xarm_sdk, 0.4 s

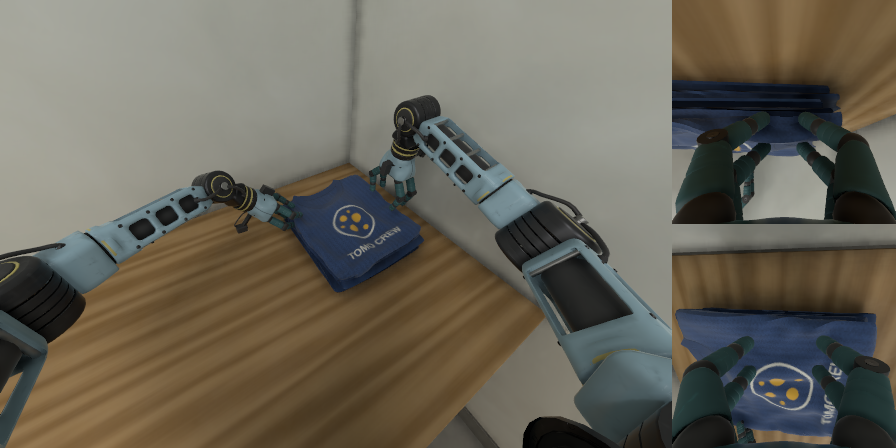R 622 -224 123, 14 7 -99, -88 -44 -16, 64, tips 18 -39 131, 19 41 131, -19 40 131, -19 -40 131. L 639 44 67, 30 -63 -71, 90 44 -1, 29, tips 19 23 131, 19 -22 131, -19 -23 131, -19 22 131. Base. Camera 135 -12 529, 69 -10 -71, -14 -99 0
right.set_servo_cartesian([622.4, -224.4, 123.3, -171.0, -0.2, -63.5])
right.set_gripper_position(487)
right.move_thumb(18.4, -38.8, 131.4)
right.move_index(18.6, 41.4, 131.2)
right.move_middle(-18.6, 40.1, 131.3)
right.move_ring(-18.6, -40.2, 131.3)
left.set_servo_cartesian([638.8, 43.6, 66.9, -179.1, 44.5, 116.7])
left.set_gripper_position(218)
left.move_thumb(18.5, 22.6, 131.3)
left.move_index(18.6, -22.3, 131.0)
left.move_middle(-18.6, -22.8, 131.4)
left.move_ring(-18.6, 22.4, 131.2)
base.move(0.0, 0.0, 0.0)

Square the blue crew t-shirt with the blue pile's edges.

right.set_servo_cartesian([659.9, -206.9, 128.7, -160.0, -0.1, -63.7])
right.set_gripper_position(207)
right.move_thumb(18.4, -18.7, 131.4)
right.move_index(18.6, 22.2, 131.3)
right.move_middle(-18.6, 21.3, 131.4)
right.move_ring(-18.6, -21.7, 131.4)
left.set_servo_cartesian([638.8, 43.5, 66.7, -179.0, 44.5, 116.7])
left.set_gripper_position(225)
left.move_thumb(18.5, 23.3, 131.3)
left.move_index(18.6, -22.5, 131.2)
left.move_middle(-18.6, -22.7, 131.4)
left.move_ring(-18.6, 22.8, 131.3)
base.move(0.1, -0.1, 0.0)
